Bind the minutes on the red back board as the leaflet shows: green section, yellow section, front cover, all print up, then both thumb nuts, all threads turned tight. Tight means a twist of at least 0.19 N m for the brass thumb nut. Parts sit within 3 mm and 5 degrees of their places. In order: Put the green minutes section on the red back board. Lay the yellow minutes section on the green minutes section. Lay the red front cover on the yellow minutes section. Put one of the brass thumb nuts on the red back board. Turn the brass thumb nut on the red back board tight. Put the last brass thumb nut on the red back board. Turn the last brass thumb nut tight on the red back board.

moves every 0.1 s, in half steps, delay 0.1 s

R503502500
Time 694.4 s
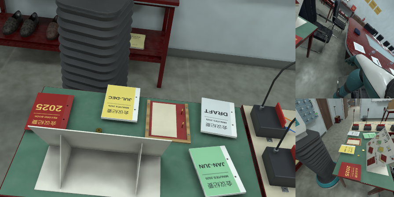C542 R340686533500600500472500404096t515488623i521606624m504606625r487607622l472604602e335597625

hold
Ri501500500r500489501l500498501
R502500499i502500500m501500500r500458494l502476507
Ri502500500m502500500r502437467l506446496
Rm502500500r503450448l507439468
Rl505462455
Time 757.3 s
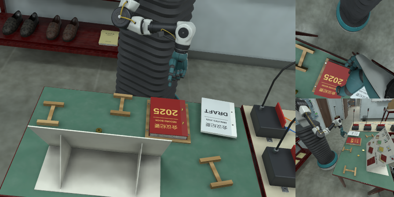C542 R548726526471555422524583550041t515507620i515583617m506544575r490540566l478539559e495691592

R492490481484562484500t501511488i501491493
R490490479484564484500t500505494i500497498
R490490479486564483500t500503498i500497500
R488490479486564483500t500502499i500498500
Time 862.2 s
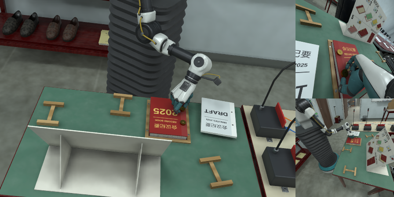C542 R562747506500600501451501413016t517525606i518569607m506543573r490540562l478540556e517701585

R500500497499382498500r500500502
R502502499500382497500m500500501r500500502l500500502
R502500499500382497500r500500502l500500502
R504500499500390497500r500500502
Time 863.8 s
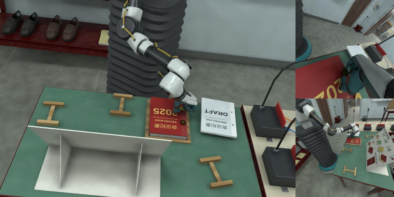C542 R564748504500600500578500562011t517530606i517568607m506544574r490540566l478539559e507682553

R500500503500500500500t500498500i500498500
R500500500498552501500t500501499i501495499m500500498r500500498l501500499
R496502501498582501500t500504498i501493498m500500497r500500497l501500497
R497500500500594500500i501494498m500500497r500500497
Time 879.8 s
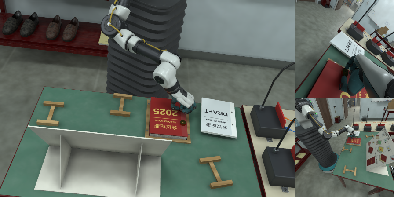C542 R563747504499600501597501476012t517529606i517568608m506544570r490540562l479540556e484687564

R503500503499514498500
hold
Rt501499501m500500502r500500502l500500502
Rt501498501
R501500502500484500500t501498501m500500503r500500502
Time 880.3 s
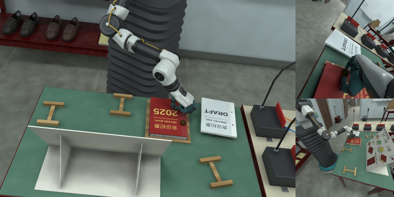C542 R563747504500600501595500470014t516527606i517569608m506544571r490540563l479540557e483688565

R503502500500462500500t500498500r500500502l500500502
R503502500500440500500
R504502502500424500500t500499500m500500501
R504502502500414500500
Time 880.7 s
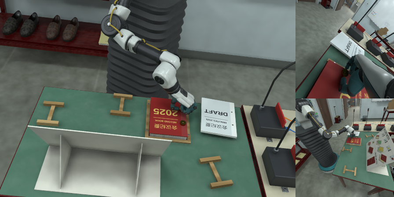C542 R563748504499600501600501500016t516525606i517569608m506544574r490540565l478539559e489685559

R505500503500408500500
R504500505500408500500t501505500
R504500505500420500500
R501500504500444500500
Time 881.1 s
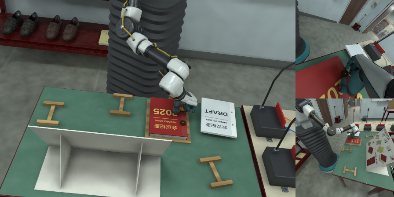C542 R564748504500600500581500559016t517527606i516572609m506544574r490540565l478539559e509682553

R498500504501484502500t500499500i501495498
R495500504501514502500t499502499i501492497m500500498r500501498l501500498
R495502504500528500500t500504498i502490496m500500497r500500497
R496500501500526500500t500505498m500500497r500500497l501500497
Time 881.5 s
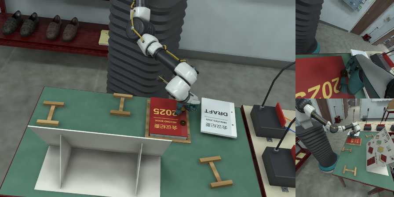C542 R565748505500600501575500566016t517527607i516571609m506544573r490540564l479540558e509682552

R496500501498516501500i501492497m500500497r500500497
Rm500500497r500500497l501500498
Rt502505498m500500497r500500497l500500498
Rm500500497r500500497l500500498
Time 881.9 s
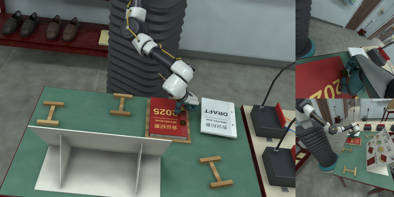C542 R565748504500600500581500559015t516527606i517570608m506544569r490540561l479540555e507683553

R497502503500502500500t502506498i501492497m500500497l500500498
R497502503500520500500t503513495i503485493m500500497r500501499l500501498
R496502501498544501500t504521490i505478488m500501498
R494502502498568501500t504523489i505478487m500501498r500501499l500501499
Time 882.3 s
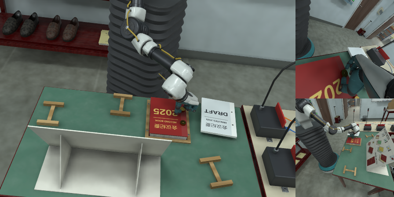C542 R565748504500600501586500552014t516528606i517569608m506544565r490540558l479540553e502684554

R491502505500584500500t503523488i501476486m500501498r500501499l500501499
R490502506500588500500r500501498l500501499
R497500505499588498500t504520490i504481490l500501499
R500500506499586498500r499501499
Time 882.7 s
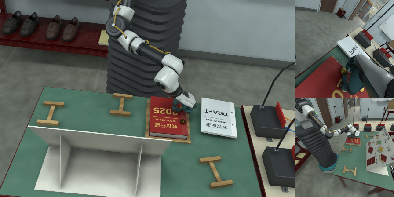C542 R563748504499600501600501497007t516532605i519564606m506545563r490541557l478542552e486686561

R502500506499588498500r499501499
R504502505499586498500t503520488r499502499
R505502503499590498500
R504502505499594498500
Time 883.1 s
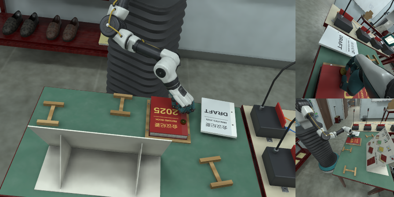C542 R562747504499600501581502441007t516532606i518563607m506545563r490543556l478542551e485693573

R505502503496600498500
R506502500496602498500
R507502499497604500500
R507502499497602500500
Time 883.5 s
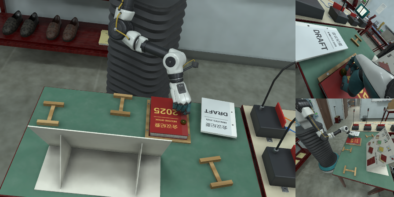C542 R562747505500600501524501403007t514532606i518562607m506545563r489543556l478542551e499701584

R508502501497590500500
R508502501497576500500
R509502498499550498500
hold
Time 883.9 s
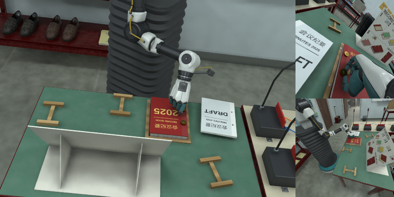C542 R562747506500600501466501406007t511532606i518563607m506545563r489543556l478542551e514702585

R507502496
hold
hold
Rt506514493i503488493
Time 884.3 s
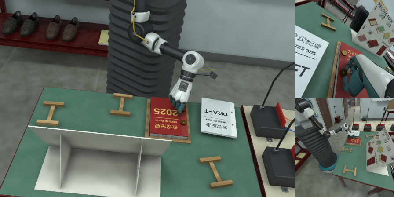C542 R562747506500600501462501407007t511532606i518563607m506545563r489543556l478542551e514702585

Rt502504499i501497499
Rt500498500i500501500
Rt500496500i499504500
Rt501493500i499506500m500500501r500499501l500500501
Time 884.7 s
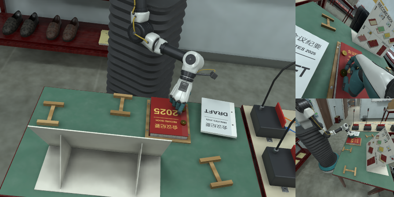C542 R562748505500600501462501407010t510530606i518564607m506545563r489543556l478542551e514702585

Rt504493501i498506501m500499505r500498504l501498503
Rt507495501i498505501m500500506r500499503l501497504
Rt505499500i498504500m500500506r500499506l500499504
Ri499503501m500500505l500500503
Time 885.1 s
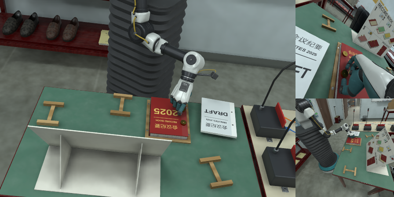C542 R563748505500600501462501407019t516523607i517570607m506545569r490541560l478540555e515702585

Rm500499504l500500503
Rt501501500m500499503r500500502
Rm500499502r500500502
Rl501500501
Ri499500501r500500502l501500501
R501502502500486500500
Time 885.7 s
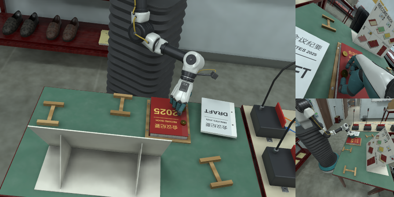C542 R563747505501600500462501407017t517525606i517571608m506543574r490541565l478540558e515702585

R503502503500466500500r500499501l500500501
R503504503500442500500
R501504502500424500500t500501500i500498500
R501504502500424500500t500504500i500495500
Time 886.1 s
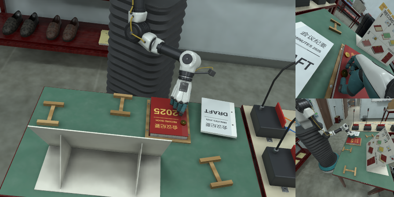C542 R563747505500600500490500400017t517525606i517570608m506543574r490540566l478540559e505702585

R501504502499436498500i501495500
R501502502499460498500i501495500
R501502502500482500500t500497500i501495500
Ri500498500
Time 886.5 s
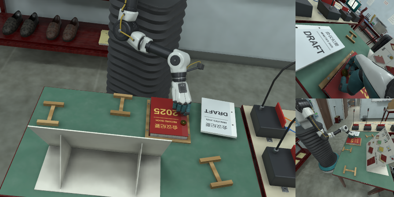C542 R563748505500600500528500404011t517528607i518565608m506543574r490540566l478540559e496700583

Rt500500499i500499499
R500502503t500504498i500497498m500500497r500500497l501500498
Rt501506498i501495498
Rm500500497r500500497l501500497
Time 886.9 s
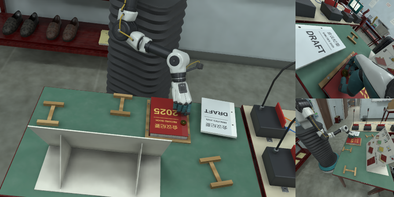C542 R563748505500600500529500404011t517528605i518564607m506543572r490540565l479540558e496700583

R501500502500510500500t501508498i502491497m500500497r500500497
R500502503500542500500t501516494i503484492m500500497l500500498
R501502504500572500500t502522489i504478487m500500497r500500497l500500498
R501502504500586500500m500500497l500501498
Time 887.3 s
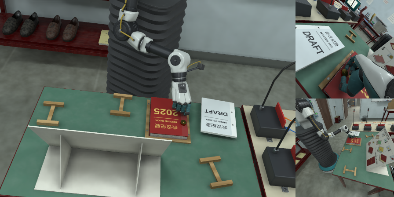C542 R563748505501600500510500401009t517529606i518564607m506543569r490540561l479540556e503702585

R503502503500578500500t503524487i504477485m500500497r500501497l501501498
R501502502498548501500m500500497l501501498
Rr500501498l500501498
Rm500501498r500501498
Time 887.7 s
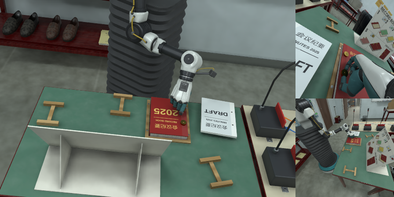C542 R563747506501600500467500405009t517529606i519564608m506543565r490541558l479541553e513702586

hold
Rt503523488i504478486m500501499l500501499
Rt501512495i501488494l500500499
Rt500499500i501500500m500499501r500500501l500500501
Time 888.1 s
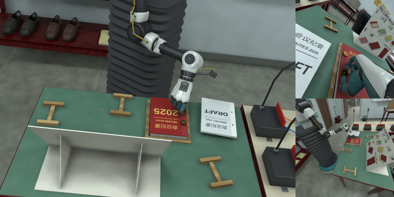C542 R563747505500600500467500405010t517529607i518564608m506545563r490541557l478542551e513702586

Rt500497500i501502500l500499501
Rt499495500i500505500
hold
hold
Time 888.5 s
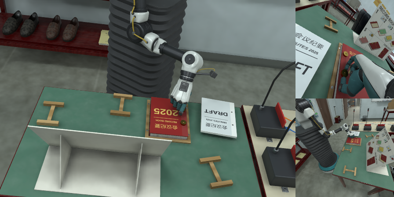C542 R563748505500600500467500405015t516525606i518567607m506543564r490541558l478541552e513702586

Rt500499500i500503501
hold
Rt500501500
Rt500501500
hold
Ri500502501
hold
R501502502500496500500
R501504502502480499500
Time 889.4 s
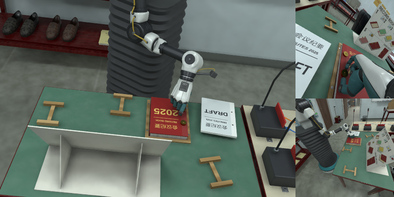C542 R563747505500600500468500405016t516525606i518569608m506543564r490541558l478541552e513702586

R501504502502460499500
R501504502500440500500
R501504502500430500500t501505500i499496500m500500510r500499508l501498507
R501504502500432500500i499495500
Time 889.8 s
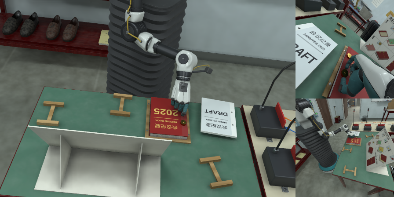C542 R563748505500600500505500400015t516526607i518569608m506543566r490541560l478540554e503702585

R504504502500448500500
R501502502500470500500t500498500i500495500
R501502502i500499500
Rt500501499i501497499m500500499r500500499l500500499
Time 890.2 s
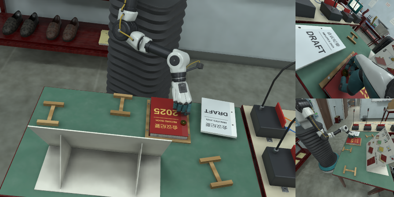C542 R563748505500600500529500404012t517527607i517565608m506543574r490540566l479539559e496700583

Rt500505498i501495498m500500497r500500497l501500497
Ri501495498
Rt501506498i501493498m500500497r500500497l501501497
Rm500500497r500500497l501500498
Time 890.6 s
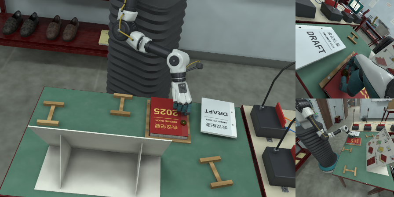C542 R563748505501600500529500404010t517529606i518564607m506543571r490540563l479539556e496700583

R500502503500522500500t501512495i502488494m500500497l500500498
R500502503500556500500t502520490i504481489m500500497r500500497l500500498
R501502504501580502500t503523488i505478486m500500497l500501498
R501502504501588502500t503524487i505477486m500500497r500501497l500501498
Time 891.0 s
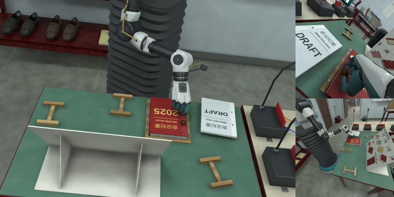C542 R563748505501600501497501400009t517529606i518564607m507543567r490540559l479540554e505702586

R503502503498566501500m500500497l500501498
R501502502498534501500m500501498
Rm500501498r499501499l500501499
hold
